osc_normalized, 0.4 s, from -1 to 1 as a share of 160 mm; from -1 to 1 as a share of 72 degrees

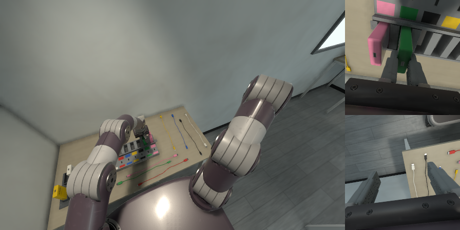R 239 -500 266, 0 0 -100, 0 100 0, 94. L 556 -30 112, 23 0 -97, -1 100 0, 22. Base. Camera 15 -34 915, 61 -26 -75, -39 -92 0

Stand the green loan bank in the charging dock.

[-0.002, 0.000, 0.001, 0.000, 0.000, 0.000, -1.00, -0.006, -0.003, -0.066, 0.000, 0.000, 0.000, 1.00, 0.000, 0.000, 0.000]
